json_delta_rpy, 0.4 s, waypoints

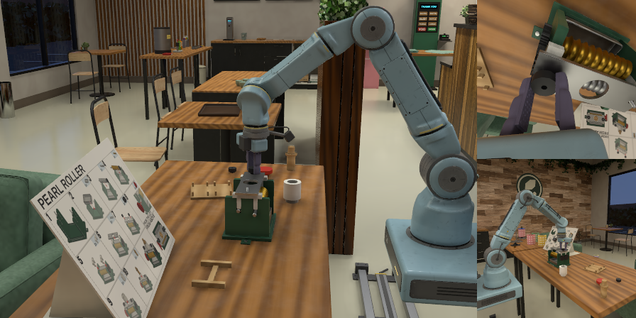R 543 -11 143, 0 0 -100, -57 82 0, 27. Base. Camera 399 1298 547, 14 -95 -27, -99 -14 0

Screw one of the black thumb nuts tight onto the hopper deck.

{"arm": {"position": {"x": 6.3, "y": 1.7, "z": 0.0}, "rotation": {"roll": 0.0, "pitch": 0.0, "yaw": -28.0}, "grip": 0.00}}
